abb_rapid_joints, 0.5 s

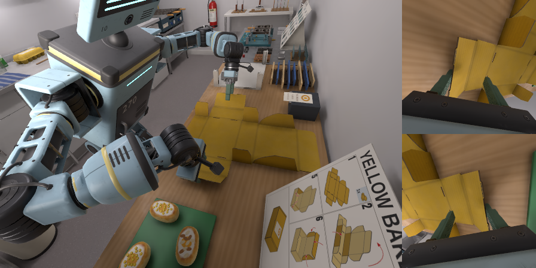R joints 115 60 -86 111 103 -73 47, 478 -226 57, 0 39 -92, 2 -92 -39, 68. L joints 115 61 -87 113 103 -71 50, 472 220 59, 1 -41 -91, 1 -91 41, 69. Torso joints 378. Base. Camera 646 -554 533, -31 68 -67, 94 33 -9
T_ROB_R: MoveAbsJ [114.5,60.2,-86.1,110.8,102.9,-72.8,47.5], vmax, fine, tool0;
T_ROB_R: g_MoveTo 68.1;
T_ROB_L: MoveAbsJ [114.9,60.8,-86.6,112.8,102.8,-71.4,50.4], vmax, fine, tool0;
T_ROB_L: g_MoveTo 69.0;
Set_torso [378.0];
Set_base [0.0,0.0,0.0];

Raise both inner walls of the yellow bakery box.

T_ROB_R: MoveAbsJ [112.0,61.9,-84.8,109.8,105.3,-70.8,43.7], vmax, fine, tool0;
T_ROB_R: g_MoveTo 0.1;
T_ROB_L: MoveAbsJ [112.4,62.9,-85.4,112.2,104.8,-69.0,46.9], vmax, fine, tool0;
T_ROB_L: g_MoveTo 0.0;
Set_base [0.1,0.0,0.0];
